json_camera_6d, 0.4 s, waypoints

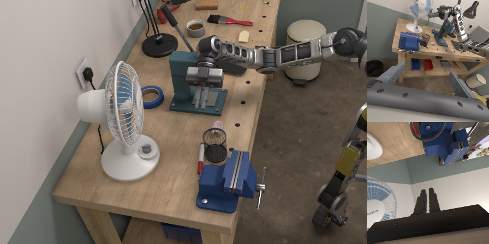R 53 -50 1294, -17 94 -30, 97 9 -24, 8. L 483 99 1090, -65 -4 76, 54 -73 43, 110. Camera 1147, -11 -68 -72
{"right": {"position": [0.053, -0.050, 1.294], "rotation": [0.199, 0.327, 0.924, 0.966, 0.093, -0.242], "gripper": 0.008}, "left": {"position": [0.483, 0.099, 1.090], "rotation": [-0.534, -0.687, -0.493, 0.537, -0.726, 0.430], "gripper": 0.110}}

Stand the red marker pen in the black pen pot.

{"right": {"position": [0.052, -0.045, 1.319], "rotation": [0.190, 0.219, 0.957, 0.971, 0.100, -0.216], "gripper": 0.025}, "left": {"position": [0.483, 0.099, 1.090], "rotation": [-0.534, -0.687, -0.493, 0.537, -0.726, 0.430], "gripper": 0.110}}
